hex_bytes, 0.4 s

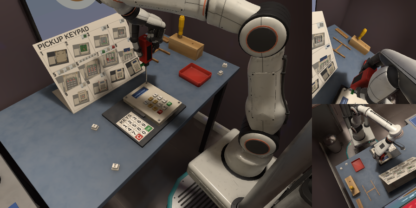R -38 473 747, 1 100 -3, 69 2 72, 36, tips 22 38 176, 34 94 178, 9 96 177, -14 61 79, -31 59 72. Base. Camera 1542, 1 73 69, 100 -1 0

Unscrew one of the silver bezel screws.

8058078347F4808800D8E800800800800800800800800800800800800800800800800800800
